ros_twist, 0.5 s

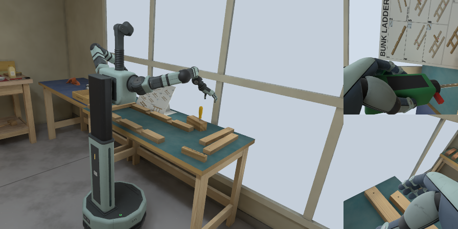R 580 -440 287, 46 16 -88, 33 -94 0, 70, tips 13 -2 105, 18 81 105, 4 81 105, -10 81 102. L 500 466 259, 20 43 -88, -94 35 -5, 36, tips 10 -21 105, 22 -68 106, 4 -70 107, -12 -93 101. Base. Camera -953 -1412 766, 71 63 -33, 68 -73 7

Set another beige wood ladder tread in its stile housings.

right_twist: {linear: {x: -0.001, y: -0.181, z: -0.067}, angular: {x: -0.01, y: -0.01, z: -0.60}}
right_gripper: {position: 0.070}
right_thumb: {thumb_x: 0.000, thumb_y: 0.000, thumb_z: 0.000}
right_index: {index_x: 0.000, index_y: 0.000, index_z: 0.000}
right_middle: {middle_x: 0.000, middle_y: 0.000, middle_z: 0.000}
right_ring: {ring_x: 0.000, ring_y: 0.000, ring_z: 0.000}
left_twist: {linear: {x: 0.000, y: 0.000, z: 0.000}, angular: {x: 0.00, y: 0.00, z: 0.00}}
left_gripper: {position: 0.021}
left_thumb: {thumb_x: 0.000, thumb_y: 0.000, thumb_z: 0.000}
left_index: {index_x: 0.000, index_y: 0.000, index_z: 0.000}
left_middle: {middle_x: 0.000, middle_y: 0.000, middle_z: 0.000}
left_ring: {ring_x: 0.000, ring_y: 0.000, ring_z: 0.000}
cmd_vel: {linear: {x: 0.000, y: 0.000}, angular: {z: 0.000}}
